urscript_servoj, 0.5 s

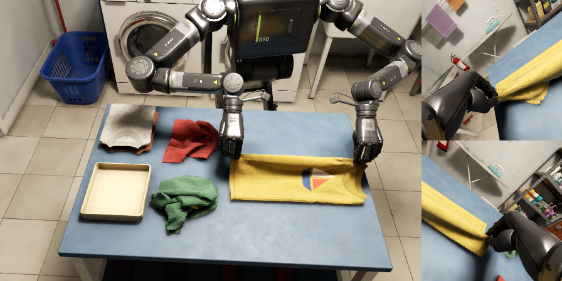R joints 60 55 -74 131 17 -87 84, 457 -216 89, 26 -5 -97, 94 -20 26, 0, tips 17 39 125, 22 52 126, 3 48 125, -12 47 121, -28 49 110. L joints 60 49 -67 113 29 -61 55, 538 165 89, 25 -6 -97, -94 21 -26, 0, tips 15 -37 125, 21 -51 126, 5 -51 125, -13 -47 122, -28 -49 109. Torso joints 287. Base. Camera 1259 -447 1034, -67 13 -73, 17 99 2
servoj([1.0439, 0.9678, -1.2932, 2.2863, 0.2935, -1.5229, 1.4730]) # right
rq_move(255) # right
set_thumb([0.017, 0.039, 0.125]) # right
set_index([0.022, 0.052, 0.126]) # right
set_middle([0.003, 0.048, 0.125]) # right
set_ring([-0.012, 0.047, 0.121]) # right
set_little([-0.028, 0.049, 0.110]) # right
servoj([1.0451, 0.8616, -1.1719, 1.9728, 0.5073, -1.0604, 0.9685]) # left
rq_move(255) # left
set_thumb([0.015, -0.037, 0.125]) # left
set_index([0.021, -0.051, 0.126]) # left
set_middle([0.005, -0.051, 0.125]) # left
set_ring([-0.013, -0.047, 0.122]) # left
set_little([-0.028, -0.049, 0.109]) # left
set_torso([0.287])
set_base([0.000, 0.000, 0.0000])

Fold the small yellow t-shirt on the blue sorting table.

servoj([0.9351, 0.9664, -1.4071, 2.3309, 0.0497, -1.5356, 1.5863]) # right
set_thumb([0.022, 0.085, 0.096]) # right
set_index([0.017, 0.022, 0.110]) # right
set_middle([0.005, 0.036, 0.118]) # right
set_ring([-0.012, 0.047, 0.122]) # right
set_little([-0.028, 0.050, 0.109]) # right
servoj([0.8842, 0.9183, -1.1788, 2.0488, 0.2818, -0.9837, 1.0857]) # left
set_thumb([0.022, -0.083, 0.096]) # left
set_index([0.019, -0.025, 0.111]) # left
set_middle([0.005, -0.038, 0.118]) # left
